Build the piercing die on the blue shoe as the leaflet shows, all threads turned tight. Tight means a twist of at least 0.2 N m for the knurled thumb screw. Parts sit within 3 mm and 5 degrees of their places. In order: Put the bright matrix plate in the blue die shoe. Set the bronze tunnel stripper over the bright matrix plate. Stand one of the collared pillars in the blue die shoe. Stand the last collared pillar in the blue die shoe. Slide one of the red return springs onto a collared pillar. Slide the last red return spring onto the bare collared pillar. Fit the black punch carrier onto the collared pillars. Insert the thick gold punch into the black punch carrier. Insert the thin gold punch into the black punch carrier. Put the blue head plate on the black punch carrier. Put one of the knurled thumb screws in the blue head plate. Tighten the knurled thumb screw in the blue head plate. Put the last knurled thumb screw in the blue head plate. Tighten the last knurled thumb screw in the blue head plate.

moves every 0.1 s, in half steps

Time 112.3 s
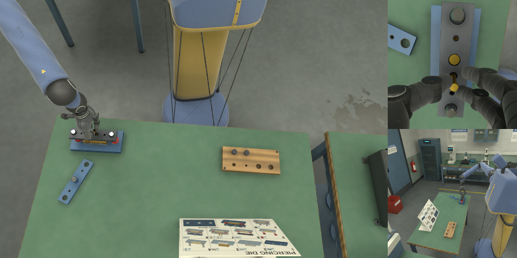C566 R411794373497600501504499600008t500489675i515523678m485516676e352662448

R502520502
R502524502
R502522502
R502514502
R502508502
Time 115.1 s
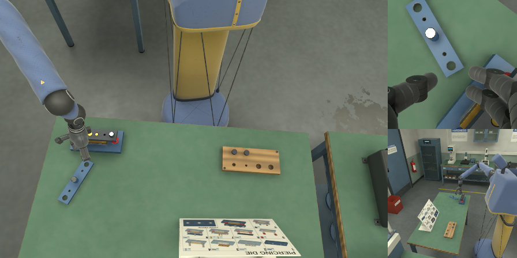C566 R400797347485596478443509582042t500467676i515532678m485531678e354662441

R465526413527440496500
R470526418530446489500
R474526431528454486500
R480524450520464491500e546500414
R489520468509476495500
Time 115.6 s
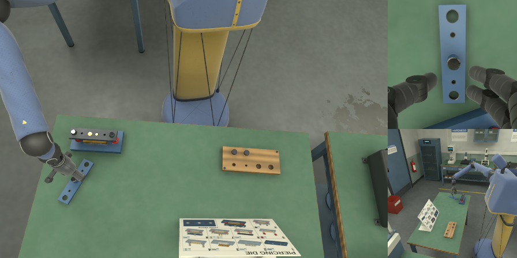C566 R392806327499600499412500547042t500467676i515532678m485531678e365661417

R496510487502488498500
hold
R501496504
hold
hold
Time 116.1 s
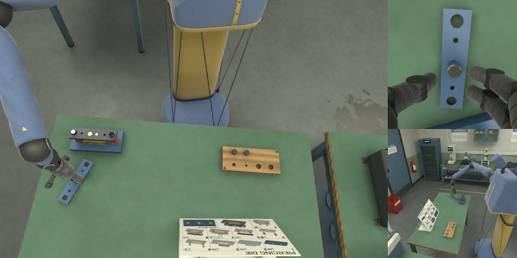C566 R392808325500600500409500542042t500467676i515532678m485531678e367662414

hold
R500512500t500508500i500491500m500492500
R498528498t500512500i500488500m500488500
R498536498t500512500i500487500m500488500
R500536500t500512500i500487500m500488500
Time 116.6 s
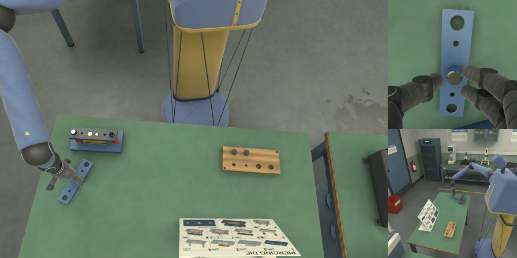C566 R391814324500600500409500542022t500478676i515522678m485521678e369664411

R502532502t500503499i500496499m500497499
R502526502t500506498i500495498m500495498
R501516504t500507497m500493497
Rt500510497i500495499m500491498
R502500502t500510497i500495499m500491498
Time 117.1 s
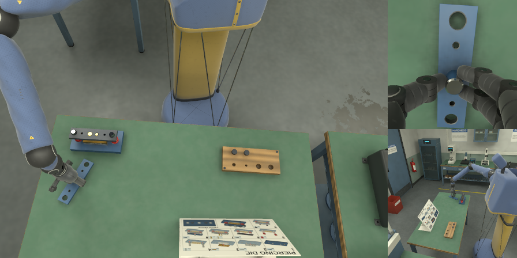C566 R391820324500600500409500542013t500481676i515515677m485519678e370667409

Rt500511496i500494498m500490497
Ri500494498m500489497
Rt500512496i500493498
Rt500512495m500488496
R502496502
R502492502t500514495i500492497m500486496
R502486502
R502480502t500516494i500491497m500485495
R503470505t500517493i500491496m500485494
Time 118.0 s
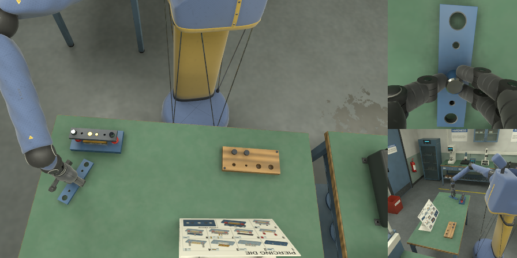C566 R391819324500600500409500542012t500482677i515515678m485519679e369666410

R505456505498502500500i500490496m500484493
R506438511498508502500t500517492m500483493
R510422524495516503500t500518492i500489496m500482493
R519406544485530506500t500519491i500489495m500482492
R527404561476546508500i500488495m500481492
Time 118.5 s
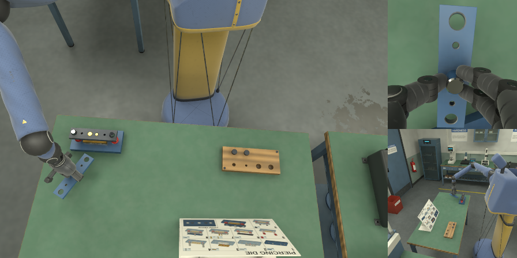C566 R393803329497600494416501554012t500482676i515514678m485519679e362661423

R532414576472556510500
R536428581473562506500i500489495
R536440581486566496500
R538452581500566486500
R533464572511562480500i500489496
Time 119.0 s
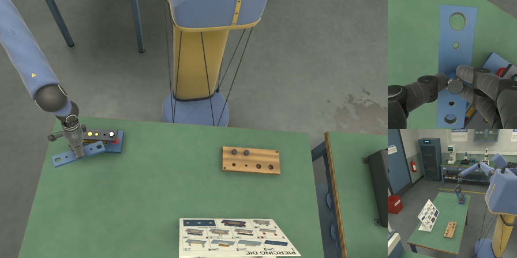C566 R402786350488598481460513591012t500482676i515514677m485519679e352661446

R528476567522556477500
R521488556521546481500
R519498546518538487500
R515508533513526492500
R511514520507516495500
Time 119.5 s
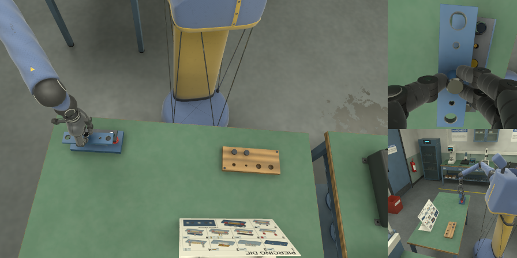C566 R407786364499600499501501600012t500482676i515514678m485519679e352661449

R506508511502508498500
hold
R502492502
hold
hold
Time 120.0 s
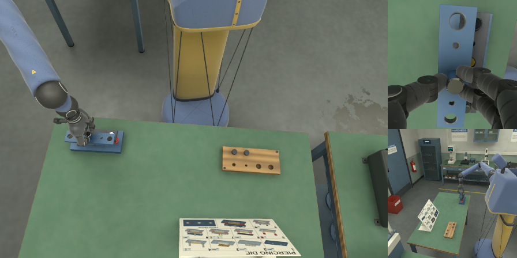C566 R408788365500600500505500600012t500482676i515514678m485519679e352661448

R502492511502500500500
R503494517504500501500i500490496
R504496523504500501500
R504496527504500501500
R502496527504498501500
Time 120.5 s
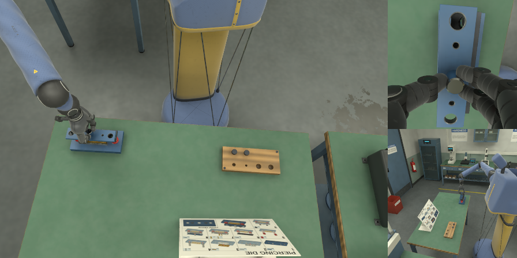C566 R408789370499600503505497600012t500482676i515514678m485519679e351661449

R503496521504498501500
R504496515
R503496509
R501498504
R502500502
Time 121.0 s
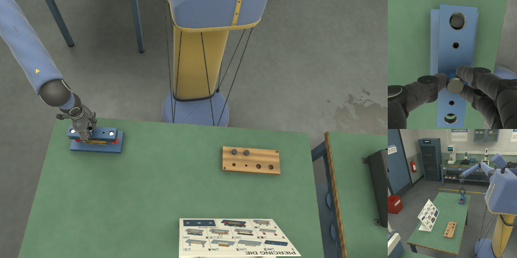C566 R408791373499600504504496600012t500482676i515514678m485519679e351662449

R502502502
R501502504
R503502505
R504504503
R502504500
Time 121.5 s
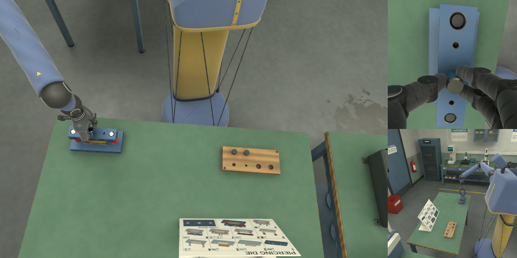C566 R408794373499600505504495600012t500482676i515514678m485519679e352662448

R504502503i500491496m500480491
R504496503
hold
hold
R504498503t500510496i500495498m500489496
R504496503t500499500i500499500m500499500
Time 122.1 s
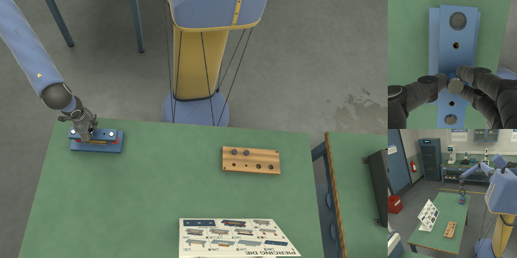C566 R408795373499600504504496600012t500482676i515515678m485519679e352662448

R504494503t500498500i500501500m500501500
R504490503t500497500i500503500m500502500
R504470503t500497500i500504500m500503500
R506452503t500493500i500509499m500507499
R516450503t500487500i500517499m500513499
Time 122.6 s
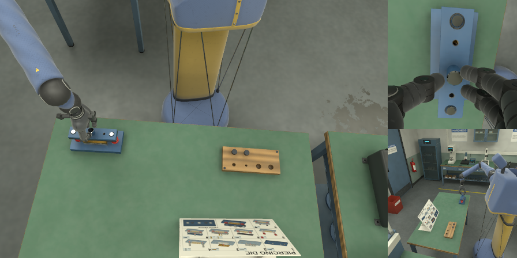C566 R409788372499600504504496600025t500476677i515522678m485525679e351662450

R532462501497500504500i500514500m500510499
R563474500487500508500i500508501
R591484498478500511500t500497500
R611492499468500513500
R624498497462500512500e525506429
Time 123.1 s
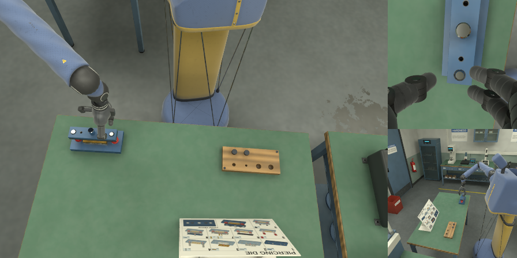C566 R431784371490598484504516599044t500466677i515533678m485533678e354662442

R628502498467500507500e535508408
R626502496474498500500e544512402
R624506497485498494500e550514403
R622506495493498491500
R624508495496498489500
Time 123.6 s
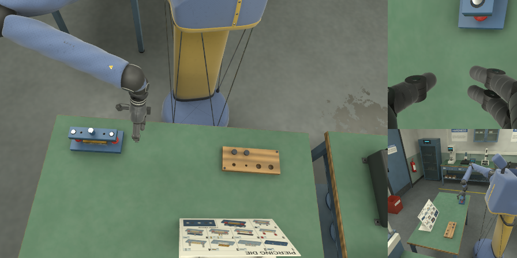C566 R465786369493594467503533594045t500466677i515533678m485533678e369665410

R624512495496498487500
R622510495492498489500e568528418
R620512497488498488500e571530424
R622514497490498486500e571534432
R622514495494498487500e573534435
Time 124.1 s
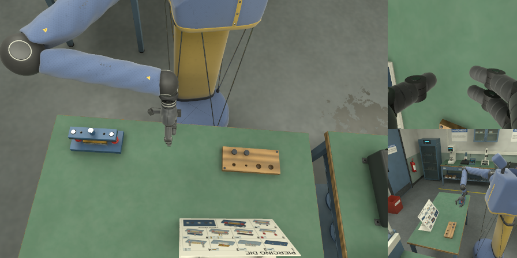C566 R499790366504592460506540592045t500466677i515533678m485533678e393673383

R620514495498496488500e574532443
R623516493500496486500e575530451
R622518495504498488500
R621516493509498491500
R625518491519498497500
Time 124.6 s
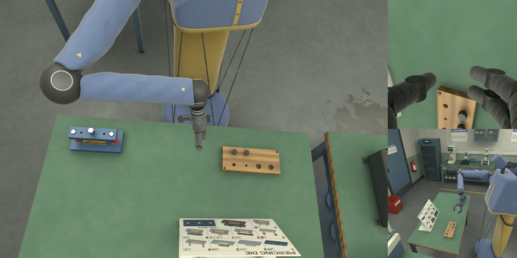C566 R533796364513593465508534594045t500466677i515533678m485533678e420681365

R621520491526498502500
R615522490531500507500
R611522489533500511500
R611524491532500515500
R602528494528500515500
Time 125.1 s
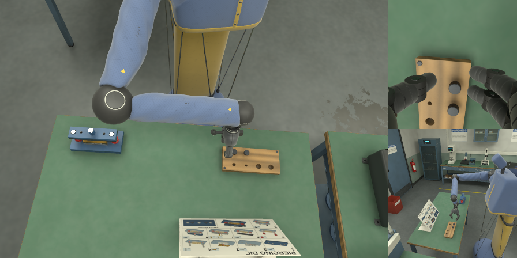C566 R565804361504600494506506600045t500466677i515533678m485533678e456685352

R580530496517500511500e604512484
R551530498507500505500e575488488
R524516500e535486493
R506504501e508498499
Re498498500
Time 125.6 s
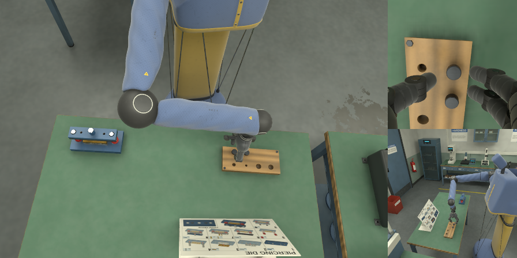C566 R574809361500600500506500600045t500466677i515533678m485533678e474685349

hold
hold
R504514501t500502500i500497500m500498500
R502532500t500505500i500494500m500495500
R500538502
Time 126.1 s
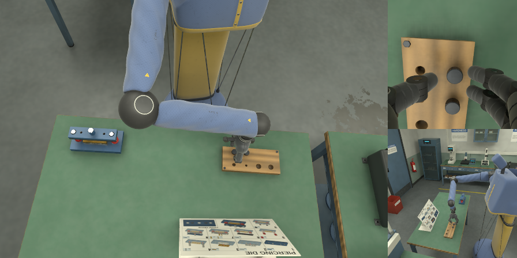C566 R574814360500600500506500600038t500469676i515529678m485531678e475687349

R500532502t500505500i500494500m500495500
R502516502t500505500i500494500m500495500
R502502502t500505500i500494500m500495500
Rt500505500i500494500m500495500
Rt500505500i500494500m500495500
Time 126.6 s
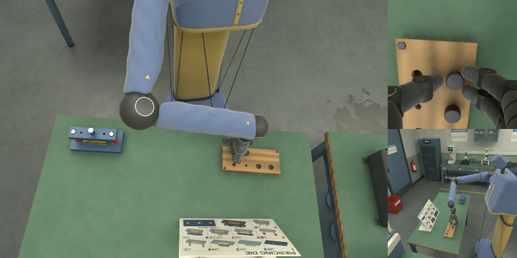C566 R574817360500600500506500600023t500476676i515521678m485524678e475690350

Rt500505500i500494500m500495500
Rt500505500i500494499m500495500
R502500502t500502500i500499499m500495500
Rt500501500i500498499m500499500
Rt500506498i500494498m500497499
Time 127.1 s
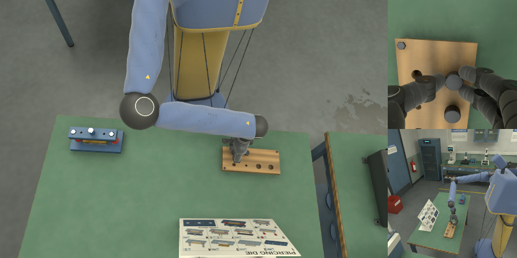C566 R574818360500600500506500600017t500479677i515518678m485520678e475690350

Rt500511496i500490497m500493497
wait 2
Rm500493498
R500494502
R500474502
R500452502
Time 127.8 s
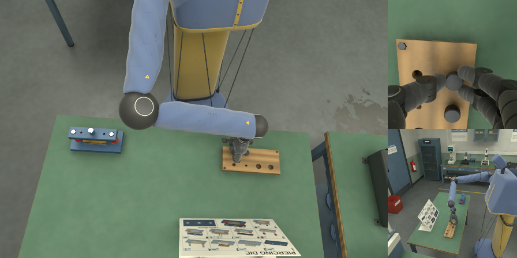C566 R574816360500600500506500600015t500480676i515517678m485519678e474689350

R489446504498498500500
R471448505496496499500t500511496i500491497
R438452508487490494500t500512495i500490497m500491497
R407452510478486488500t500514494i500489496m500490496
R390456515470486487500i500488496e354472529
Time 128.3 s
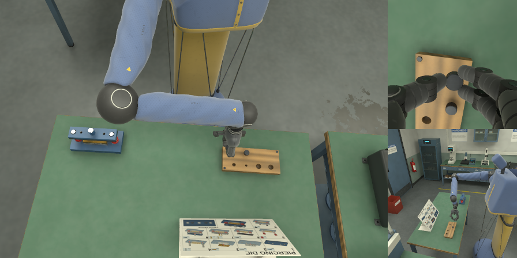C566 R561802361505599490499510599014t500481676i515517678m485519678e456680351

R386458516463484488500e359462536
R384460516463484492500e368458544
R384464516466484499500
R384466514475486506500
R380468513484486514500e383474560
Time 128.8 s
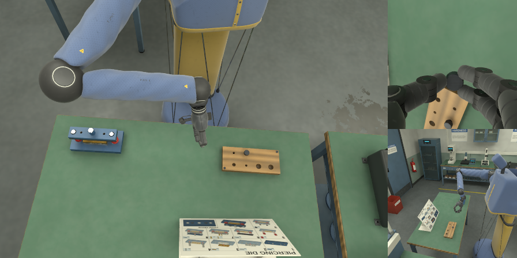C566 R528792364514591461486541590014t500481676i515517678m485519678e420672363

R381468511493486519500
R381468511499488520500
R381470509509488522500e393460576
R381472509519486521500e397454585
R381474509519486519500e398460593
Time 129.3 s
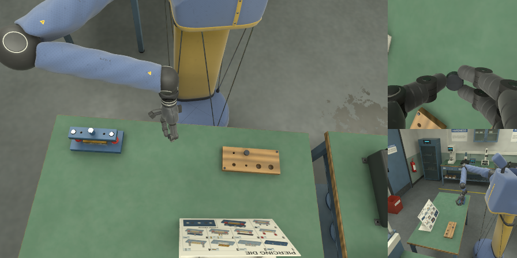C566 R494784367503594465467534588014t500481676i515517678m485519678e392661383

R379476509516486517500e396472605
R379474509510486516500e401482614
R377478511506484515500e404490622
R379480511501484516500
R377482511497484518500
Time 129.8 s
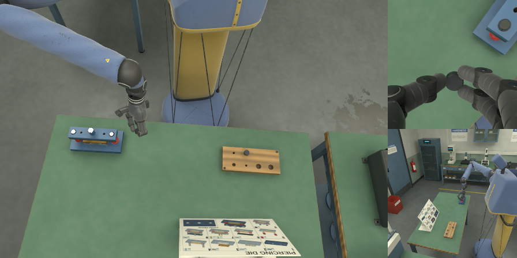C566 R459779369494596472450521584014t500481676i515517678m485519678e366657415

R379484511497486518500
R379488511499486516500e440510638
R379492509510484512500
R377498507521484505500
R377506507529484495500
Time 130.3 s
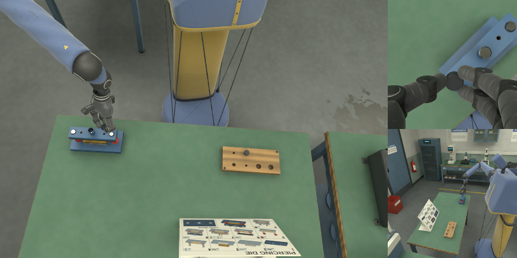C566 R424777372488597477436510576014t500481676i515517678m485519678e351660451

R378512505534484487500
R390526507530484487500
R412540504522486489500
R445546503511492494500
R477542504
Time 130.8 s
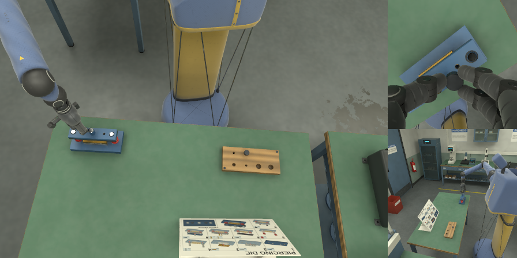C566 R397786373501600500427501568014t500481676i515517678m485519678e349662462

R495524505500498502500
hold
Rt500512496i500489496m500491497
Rt500509497i500491497m500493498
hold
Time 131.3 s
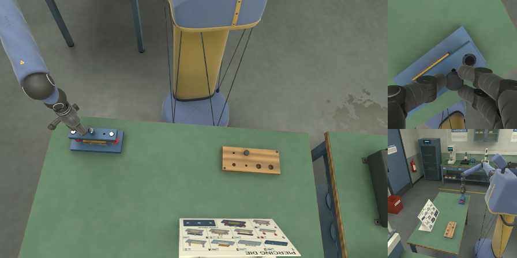C566 R396790374500600500426500567014t500481676i515517678m485519678e349662462

hold
R504496501
R504496499
hold
hold
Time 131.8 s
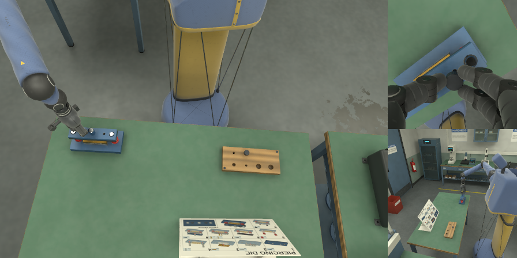C566 R396790373500600500426500567014t500481676i515517678m485519678e349662461

hold
R503498505498500500500
R503500505
R501500504498500500500
R501500504
